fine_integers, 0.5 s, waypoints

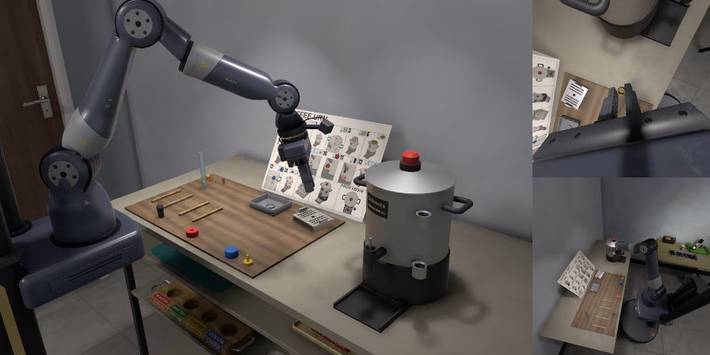R 469 -364 1002, 15 -20 -97, -81 -59 0, 15. Base. Camera -336 -1064 1460, 64 67 -38, 71 -70 -6
46897,-36445,100182,26866,-13609,3363,1461,0,0,0

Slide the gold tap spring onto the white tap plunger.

41352,-55143,100687,28246,-10967,3559,981,2,5,0
